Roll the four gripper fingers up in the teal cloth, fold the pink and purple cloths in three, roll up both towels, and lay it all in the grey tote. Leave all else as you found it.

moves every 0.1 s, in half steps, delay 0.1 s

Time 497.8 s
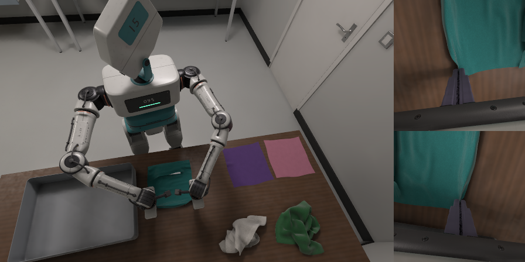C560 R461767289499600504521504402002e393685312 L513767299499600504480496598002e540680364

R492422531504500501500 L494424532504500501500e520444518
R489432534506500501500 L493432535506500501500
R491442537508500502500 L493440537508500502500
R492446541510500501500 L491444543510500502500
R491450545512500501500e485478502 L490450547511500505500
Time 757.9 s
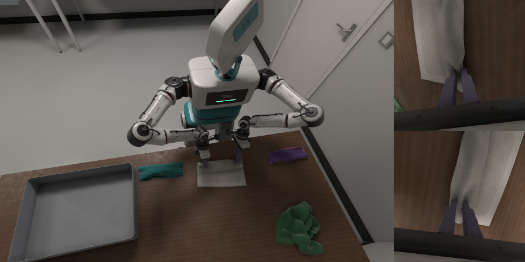C560 R528770347516596477520474405014e453672341 L574770355498592460481539590011e637664370

R497492505512500503500 L501494511530500505500
R498492508514500503500 L501494513530500505500
R498494510516500504500 L499494512528500505500
R498492510517500504500 L499494514528500505500
R497492514519500505500 L498494518527500507500
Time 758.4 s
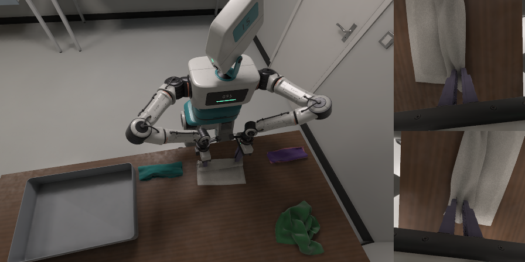C560 R528768349513599489520487403014e452668342 L574768357493598484480514597010e641658374

R495492519521500505500 L497492522527500507500
R494492523525500506500 L493492527528500505500
R494492523528500505500 L493492529526500504500
R494492523528500505500 L495492528526500504500
R497492520527500507500 L496494524525498506500
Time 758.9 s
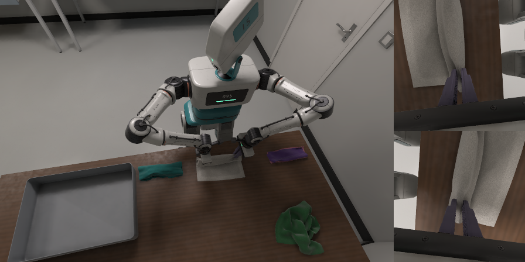C560 R526765354509599512520510403014e452669342 L573765363488599508480490597009e644661375

R498494516527500507500 L497496520525498506500
R497498512526500504500 L497496514526500504500e501522494
R496498507524500504500 L498496508526500504500e494524490
R499498506525500506500 L499498506526500504500e498528491
R500498506525500506500 L499498504525500506500
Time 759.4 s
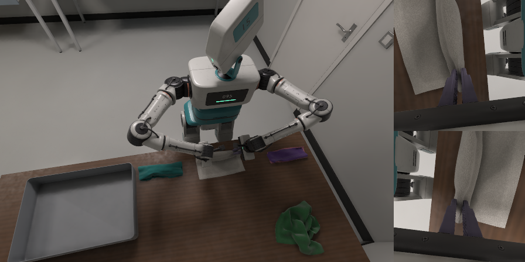C560 R526764358504594535519534408014e454673340 L572764367483594531480466592009e645667373

R501496504524500504500 L499498506525500506500
R499496504524500504500 L499498504524500504500
R499498504525500506500e525518490 L499496504524500504500
R500498502525500506500 L501496502526500504500
R498498500527500507500 L501498502528500505500
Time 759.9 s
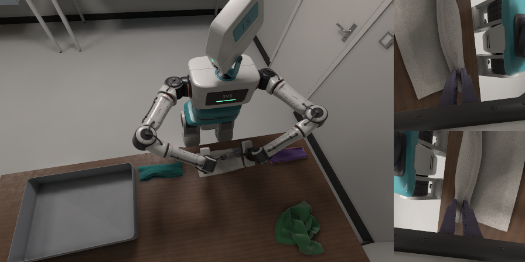C560 R526763359499583556517556419013e460679338 L572763368479583551483445582009e643675371

R500496500530500505500 L500498500529500507500
R500498498532500506500 L501498496532500506500
R500500494533500508500 L501500494533500506500e464540481
R501500490531498508500 L500500492531500508500
R503500488528498505500 L503502488530500505500
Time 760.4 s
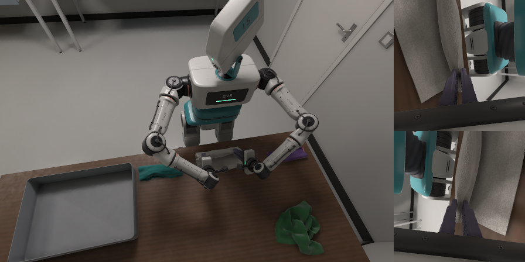C560 R526762358495563578513578438013e470689336 L572762367474563573487423562008e635687366

R503502488523500506500 L505502487524502504500
R503504486517500504500e539524500 L503504486518500502500
R504506484510500502500e535514499 L503504486510500501500
R502506484506500501500 L504506484506500501500
R502506482504500501500 L503506480504500501500
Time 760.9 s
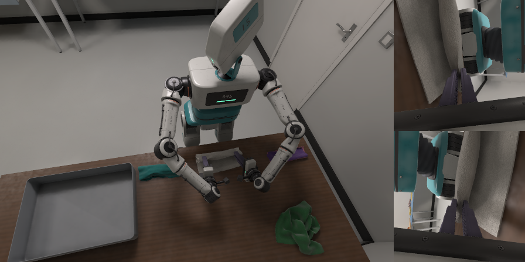C560 R527763354493549587510587452013e480696336 L573763363472549583490413548008e627695364

R503506480 L503506480
R505506479502500500500 L505506481502502500500
R505506481 L505506481
R503504488 L501504488502500500500
L501502496
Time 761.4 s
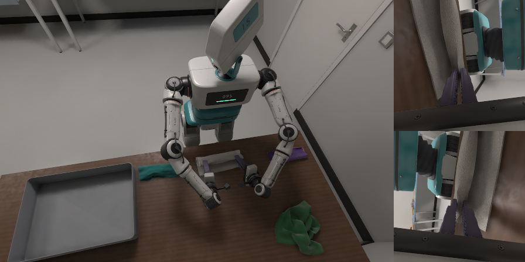C560 R528765348493547588510588454013e485699336 L574765358472547584491412546008e620699363

hold
hold
R500500502 L498500510
L495498519
R500500502 L498498518
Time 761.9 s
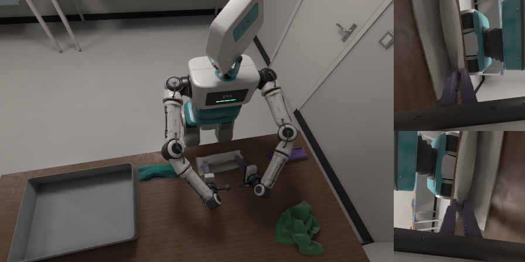C560 R528765349493547588510588454013e485699336 L573765360472547584491412546008e623699363

L500500508
R499504496 L500506500
R501506490 L501510494
R504504484 L503508486498500500500
R504502483496498499500 L505504481497500497500
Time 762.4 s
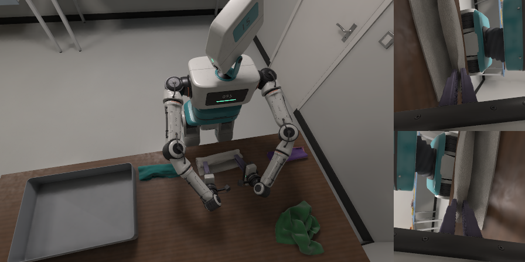C560 R528766347493547588510588454013e488700337 L574766360471547583491412547008e622700363

R502502482494498499500 L506502477495500497500e483492494
R502502482492500500500 L504502476492500498500
R502504482492500500500 L503504478492500498500
R504504484492500498500 L505504481492500498500
R504504484494500499500 L504504483492502498500
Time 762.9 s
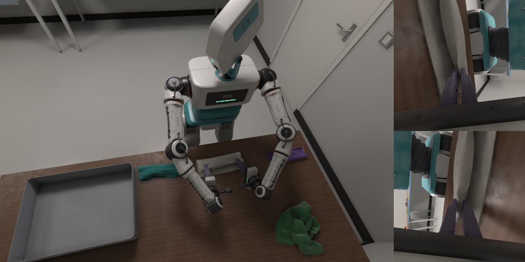C560 R529766342493553585511585448013e490699337 L575767354472553580489415552008e619698362

R501502486494500499500 L504504484494502499500
R502502492 L502504490496500499500
hold
R500500500498500500500
hold
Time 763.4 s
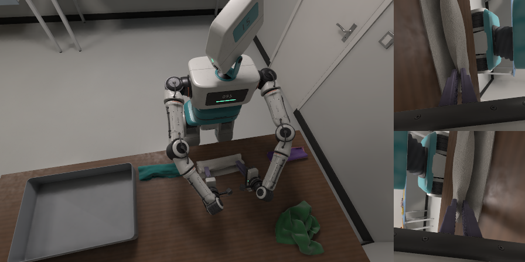C560 R529767340493555583512583446013e490699337 L575767351473555579488417554008e618698362

hold
R499496506502500500500 L499494506502500500500
R497492514504500501500 L499488514
R495490519504500501500 L498488518504500501500
R496492526504500501500e478488497 L495490521
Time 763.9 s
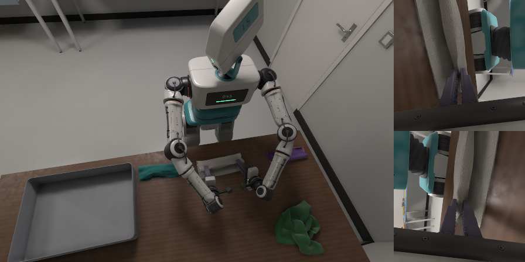C560 R529765343493554584511584447013e487698336 L575765354473554580489416553008e621697362

R494496532504500501500e476488496 L493494527504500501500
R491496535504500501500 L494496533
R492496539504500501500 L492498541504500501500e527488507
R491498543504500501500 L491498545
R491500545 L491498543504500501500
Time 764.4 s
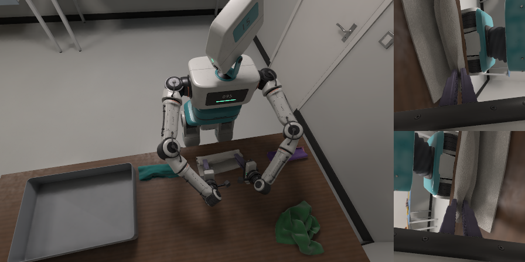C560 R527765353493551586510586450013e479695336 L573765364472551581489414551008e628694364

R491498543504500499500 L492498539504500501500
R493498537506500500500 L493498537506500501500
R491500535508500502500e485500502 L493500537508500502500
R492500533508500502500e489502501 L493500535508500502500e516520510
R494500532508500502500e491506502 L494500533508500502500
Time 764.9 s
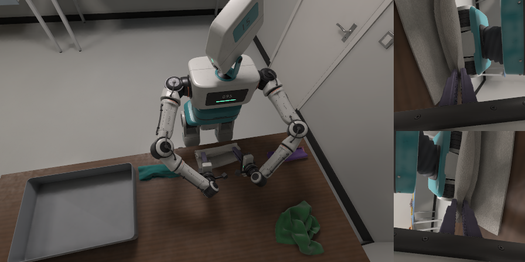C560 R524764363492547588510588454013e473695336 L571764374472547584490412546008e633696367

R496502526508500502500e495508503 L496502526508500502500
R496504516506500501500 L496504516506500501500
R497504505 L498506508504500501500
R498506500 L500508500
R501508494 L501508494
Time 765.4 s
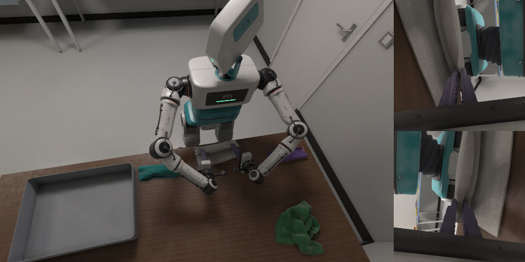C560 R524765367492544590509590457013e472697337 L570766378471543585491410543008e634699368

R502508490 L502508490
R502504492 L502506492
hold
hold
hold
R499486506 L500490502
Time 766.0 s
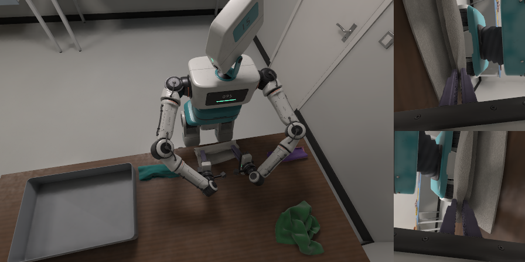C560 R524766366492544590509590457013e474698337 L570767377471543585491410543008e633700367

R498472510 L499480504
R498472510 L501480504
R499478506 L501484502
R500486502 L500488500
R500492500 L500492500
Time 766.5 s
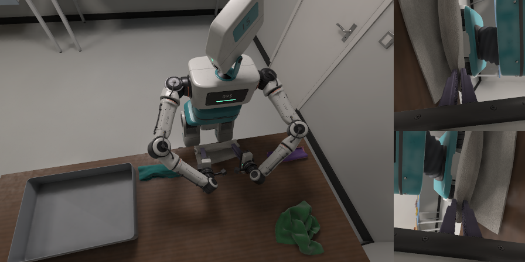C560 R524761367492544589509590457013e470695337 L570763377471544585491410543008e635697368

R501500496 L500498498
R502508490 L501504496
R501514486 L501510494
R502518482 L502512492
R503516480e523506498 L502512490
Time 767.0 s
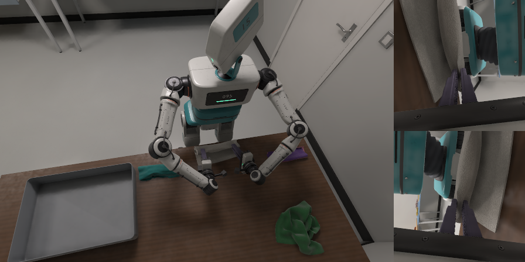C560 R524762365492544590509590457013e473697337 L570763376471543585491410543008e634698367

R505514481 L503512486
R505514479498500500500 L504514483498500500500
R503514478496500499500 L502512482496500499500
R501510486 L501508488
hold
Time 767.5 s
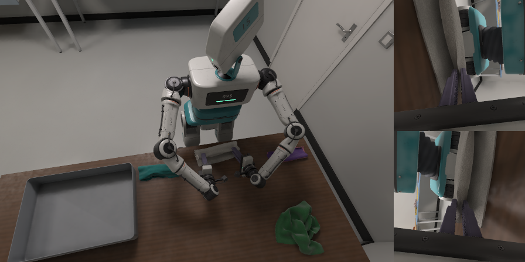C560 R525766359492545589509589456013e477698336 L571767372471545585491411544008e631700367

hold
hold
hold
R500494502500500500509 L501496502498500500504
R499490504498500500511 L501492504496500499516
R500492502 L499492504
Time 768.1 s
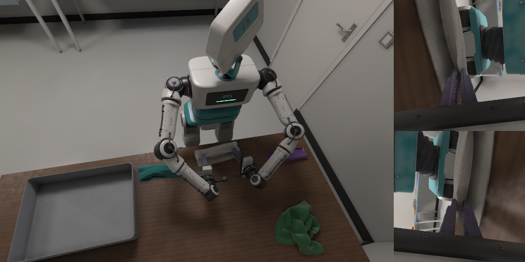C560 R525766360492545589510589455013e476697336 L571766372471546584491411545010e632699367

R500494502498500500514 L500494502498500500506
L500496500
R500498498
R502494492498500500500 L500494492498500500500
R504488484494500499505 L502488484494500499505
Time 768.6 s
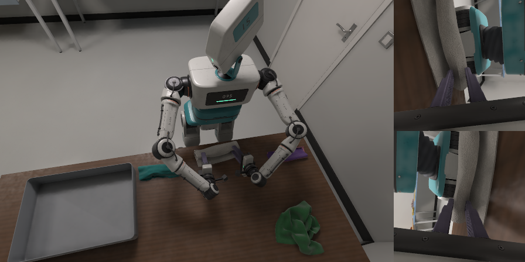C560 R525764360492547588510588454027e475696336 L571765373472547584490412546027e633698367

R505480472486500497500 L505480472488500497500e505468497
R507476465484500498500 L509474465484500496500e502460492
R504482476490500499500 L506482477488500497500
R502494492496500499500 L502494492
hold
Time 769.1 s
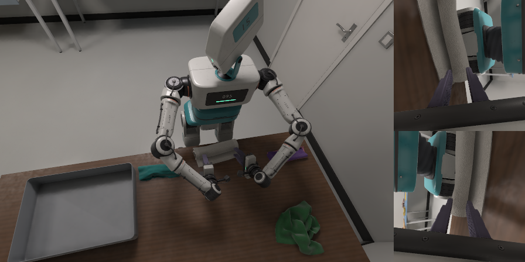C560 R526760353493555583511583445032e474691335 L572760366473556578488417555032e634691366

hold
hold
hold
hold
hold
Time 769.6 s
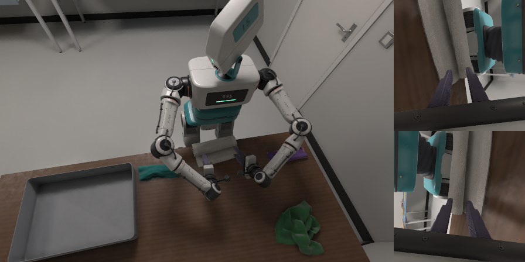C560 R527760353493556583511583445032e474691335 L572760366473556578488417555032e634691366

hold
R506488491486500497500 L506488491486502497500
R513474483470500495503e478442498 L515474481470502495503
R516466479464498495500 L520466476465502493500
R518468478467498494504 L523468475467500492504
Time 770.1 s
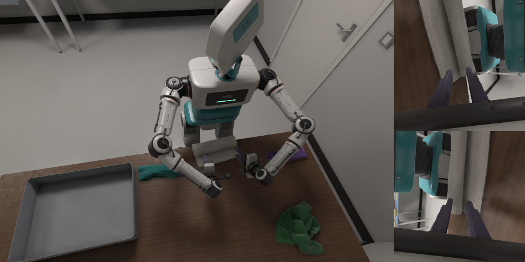C560 R528756351495567574514574434032e471681335 L575757363475567570486426566032e639682368

R519472474468498494500 L524470469469500492500
R519472472468500494500 L525470467469502492505
R522470470470500495500 L527470468469502492500
R524472469470498495503 L529470466471502493500e521452524
R527474468470498495500e504456507 L532472465473500493500
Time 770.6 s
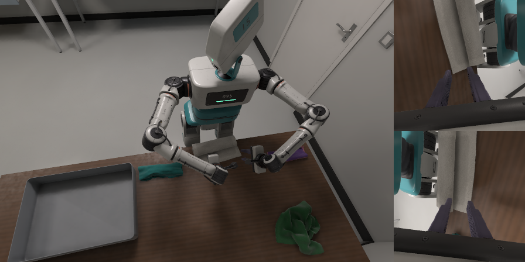C560 R534748343498586551518550415039e468669337 L582748355482587546482451585037e647668375

R527476468472500495500 L532476463473500493503
R527478466472500495500 L534478463473500493500
R530478464474500496500 L535478461475500492500
R530480462474502498500 L537480458477500492500
R531482460474502498503 L538482456477500494500
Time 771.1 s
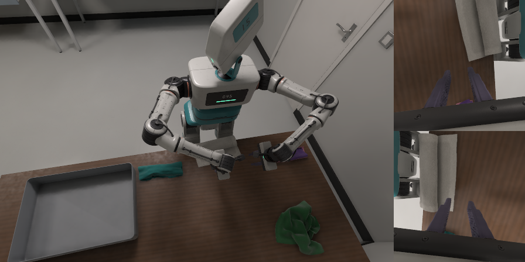C560 R542742334502596526520526405039e471660338 L591742345488597523480475595040e652661381

R535482461474500496500 L540482454475500494500e515480522
R535482457474500496504 L543482453475500492503e513478522
R538482456474500496500 L545482452475500492500e515484522
R539482452474502496500 L548482448477500494504e517492523
R541482451474502496500 L553482445477498492500e515494520
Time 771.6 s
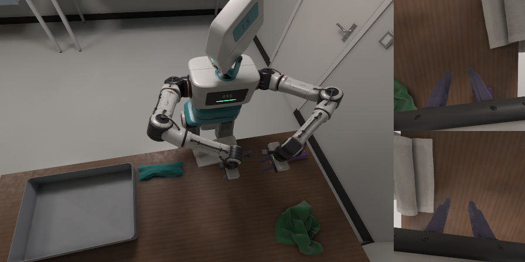C560 R551737322505600502520501402043e477654340 L603737331494600500479499598042e656657387

R544482449476500498500 L553482443477498492500e514498518
R547484446476500498500 L554482441477500492500e512496517
R547486444476500496504 L558484440477500492500
R550484442476500496500e544490507 L561484437477500492500
R550484442476500496505e549490508 L562486435479500495503
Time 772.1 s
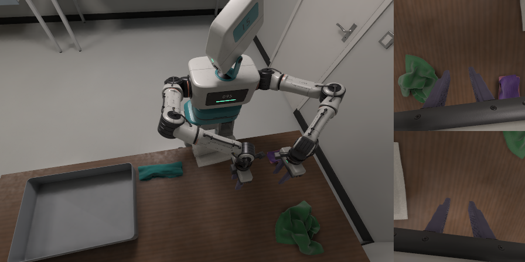C560 R564732308508598480519478404044e489652341 L618732315501598479479521596044e660657392

R554484441476500496500 L564486434479500495500
R555486438476500498500 L567488432479500493505
R555488436476500498500 L567488430479500493500
R557490436476500496500 L570488429479498493500e502508499
R560492435476500496503 L572490427479498493500e498506493
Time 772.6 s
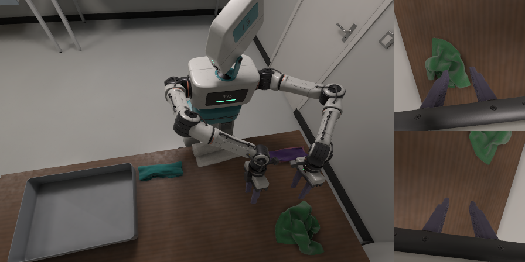C560 R579728291510591459518458411048e504654343 L636728297506592461481540590049e661660392

R555492438478500498500 L567494432481500493500
R535496461 L541498459489500495500
R512498486494500499500 L514498485
L499496498
L498498501498500500500
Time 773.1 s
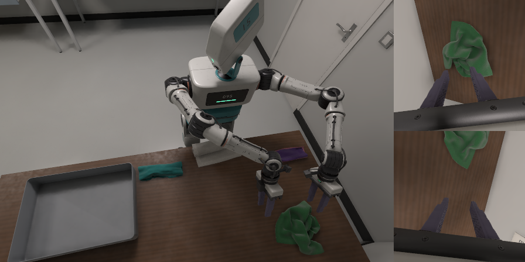C560 R588727280511585448518447417051e513658345 L648727285510587452482549585049e660662390

hold
hold
R467498510504494491500e442476485 L509520506506496501497
R433496520509490482500e380464476 L517540513510492502495
R417494525512488478500e357472478 L517548515512492503500
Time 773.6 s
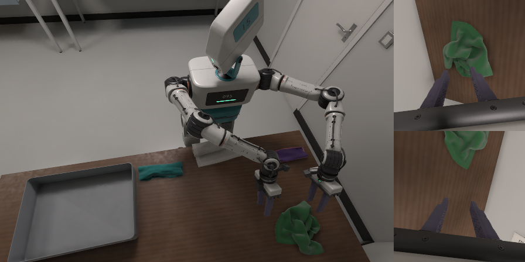C560 R583727282516585450517447417051e500654342 L650730286511588454480547586049e661664390

R421494527512486478500e359488487 L520546518512492503500
R423492528512486478500e360500498 L523546516511490505500
R421492527512488476500e364514507 L522548518511490505495
R419492527512488478500e368524516 L521546516512492503500
R419492527512486478500e374532526 L521544516512492503497
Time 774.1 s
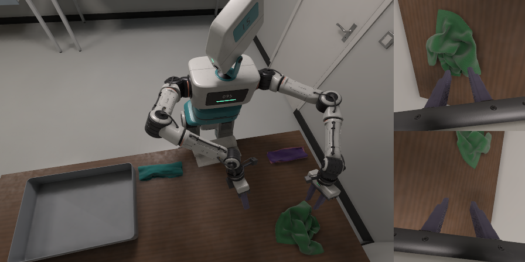C560 R562725289539583461516452414051e463654342 L655743291511593464471537588039e660668388

R421492527512486478500e380540534 L521544516512490503500
R421492527512486478500e389548540 L520546518512490503500
R421492527512486478500e397550548 L519546515512492503500
R426492525509488480500e413546550 L519542515512492503500
R455496515505492487500 L512526509
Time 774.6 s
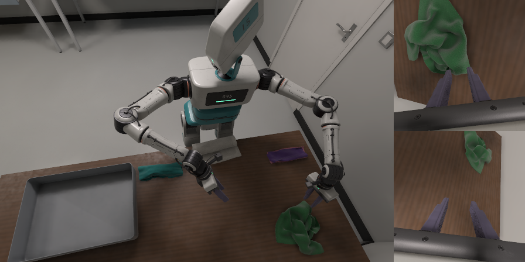C560 R540722296560576475518457412051e434666354 L660755295510597476462526589036e658674384

R484500506 L505508503502498500497
R500500500502500500500
hold
hold
hold
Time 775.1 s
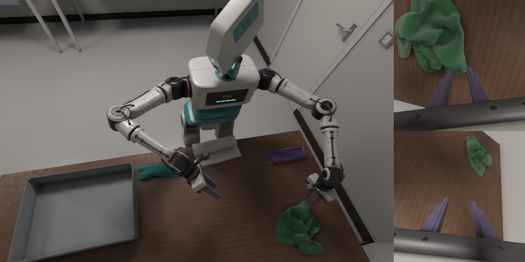C560 R536722298563574478518458411051e432668355 L662757296510597478461524589033e658675384

hold
L500524498507500504503
L501546496515500506505
L501552496515500506500
L503544497511500505500
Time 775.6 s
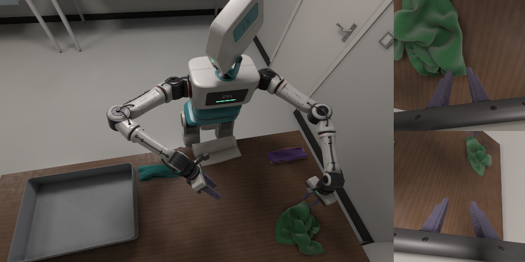C560 R536722297563574478518458411051e432668355 L662765295506599487460515590038e652681377

L502538499507500504500
L500534498
L500528498504500501500
L500526498
hold
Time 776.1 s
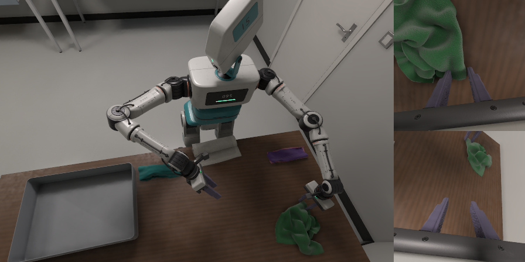C560 R536722298563574478518458411051e432668355 L662771295504599490460511591038e646687373

L501522502502500500494
hold
L501522504504500499488
hold
L501522504504500499482
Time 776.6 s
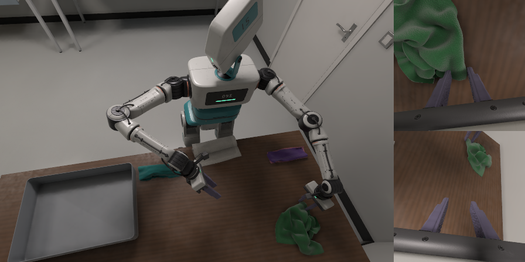C560 R536722298563574478518458411051e432668355 L662771294504599489460512591026e646687373

hold
L498518508504500499492
hold
L499518506504502501493
hold
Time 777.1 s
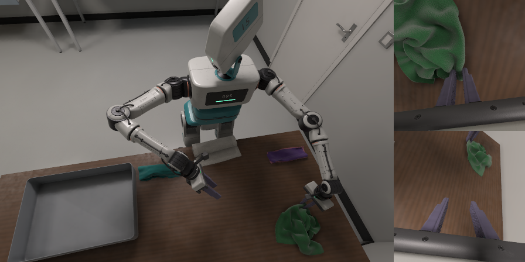C560 R536722298563574478518458411051e432668355 L662772294504599489460512591011e646687373

L500518506504500501495
L500518506504500499495
L500520508504500499495
L500520508504500499495
L500520508504500501495
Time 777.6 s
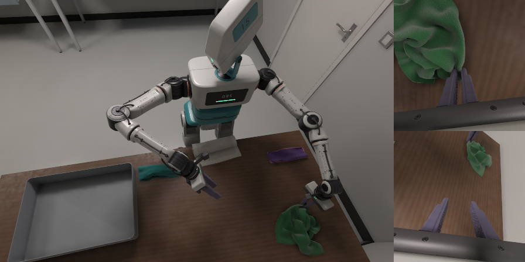C560 R536722298563574478518458411051e432668355 L662771294504599489460512591009e646687373

hold
L500518508
L500510508502500499500
L500500508499500496500
L500484508495500495500e530470520
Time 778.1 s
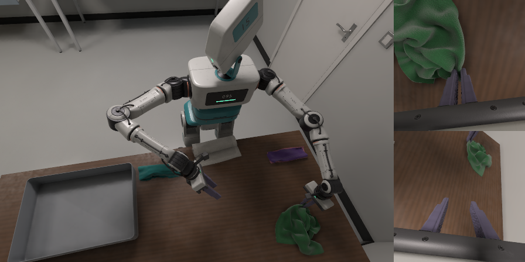C560 R536722298563574478518458411051e432668355 L662771294505599488460513591007e649686375

L500472508493500496500e531464524
L500476506e518474517
L500490502e506490508
hold
R500500500
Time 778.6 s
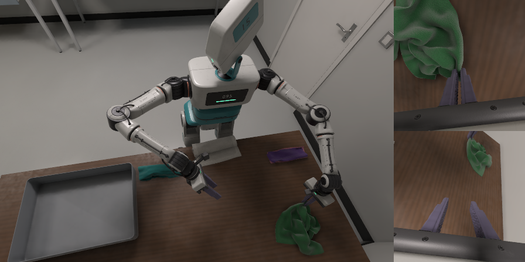C560 R536722297563574478518458411051e432667355 L662767295507599484460517590007e653681379

hold
L498494500
L492464498498502500500
L484430496497502497500
L479414495495500497500
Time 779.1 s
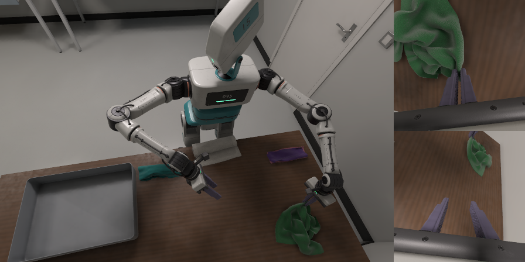C560 R536722298563574478518458411051e432667355 L660759295507598483461519590007e654676380

L477416494e501452511
L474418496496502499500
L472418495496502499500
L472420495494502499500
L472422497494502499500
